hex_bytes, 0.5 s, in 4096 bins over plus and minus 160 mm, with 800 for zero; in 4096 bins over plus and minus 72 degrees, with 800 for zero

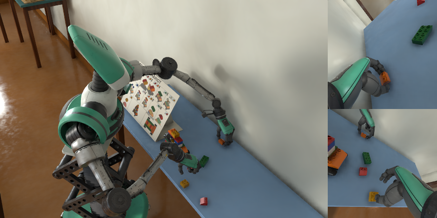R 146 1205 1023, 0 100 -1, 97 0 24, 44, tips 15 17 124, 23 76 126, 6 76 125, -10 40 66, -21 39 59. L 361 1270 1301, -1 100 0, -57 0 82, 38, tips 15 -20 124, 23 -73 125, 6 -72 125, -10 -40 66, -22 -39 60. Base. Camera 1285, 2 63 78, 100 -3 0

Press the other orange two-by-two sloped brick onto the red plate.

8008008008008008008BE800800800800800800800800800800800800800800800800800800800800800DA58017C080380084C80080085C800800800800800800800800800800
